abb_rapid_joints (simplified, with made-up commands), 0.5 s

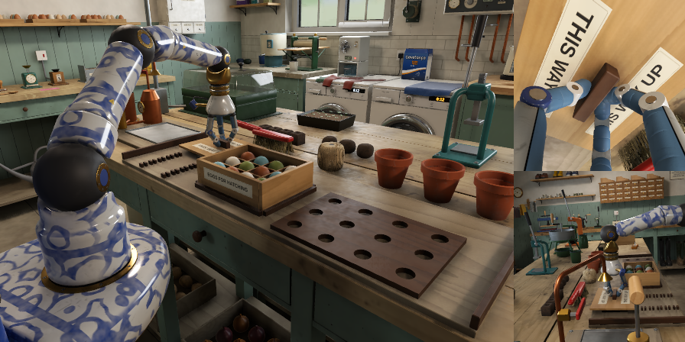R joints -25 51 -33 59 26 76 14, 647 96 51, 0 0 -100, 95 -30 0, 8, tips 0 -18 146, 5 8 142, -6 7 143. Torso joints 483. Base. Camera -288 -531 386, 82 44 -36, 47 -88 -2
MoveAbsJ [-24.9,51.4,-32.9,59.1,25.9,75.8,13.7], v10, fine, tool0;
g_MoveTo 8.3;
Set_thumb [0.0,-18.0,145.8];
Set_index [4.6,7.7,142.2];
Set_middle [-5.9,7.4,142.6];
Set_torso [483.0];
Set_base [0.0,0.0,0.0];

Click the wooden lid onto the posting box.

MoveAbsJ [-24.6,44.4,-34.0,60.8,23.4,80.7,12.5], v150, fine, tool0;
g_MoveTo 25.2;
Set_thumb [1.0,13.1,125.7];
Set_index [-19.7,-15.4,115.1];
Set_middle [20.8,-11.9,116.7];
